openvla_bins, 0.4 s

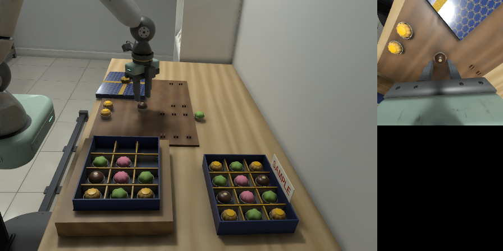R -157 -102 1017, -9 85 52, 64 -36 68, 37. Base. Camera 528, 8 -85 -52

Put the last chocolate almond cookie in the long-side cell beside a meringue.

127 131 131 128 128 128 85 128 128 128
